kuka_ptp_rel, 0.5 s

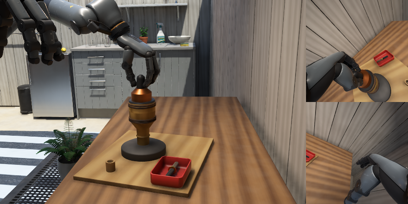R joints 100 50 -55 97 -104 98 -114, 506 10 351, 0 0 -100, 100 0 0, 96, tips 17 -13 122, 29 106 123, 6 107 125, -18 107 121. L joints 71 130 -74 136 84 -49 47, 462 436 224, 0 0 -100, -97 -24 0, 20, tips 16 -28 123, 25 -64 125, 6 -64 124, -14 -58 121. Torso joints 641. Base. Camera 914 -341 398, -45 85 -25, 89 46 -2

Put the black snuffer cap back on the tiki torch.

L: PTP_REL {A1 3.10, A2 0.38, A3 4.17, A4 -2.55, A5 7.59, A6 -5.19, A7 -5.57}
L: GRIP(56.5)
L: SET_thumb({thumb_x -0.2, thumb_y 19.2, thumb_z 0.1})
L: SET_index({index_x 2.0, index_y -19.7, index_z 0.0})
L: SET_middle({middle_x 0.0, middle_y -21.3, middle_z 0.3})
L: SET_ring({ring_x -2.6, ring_y -22.7, ring_z 0.0})
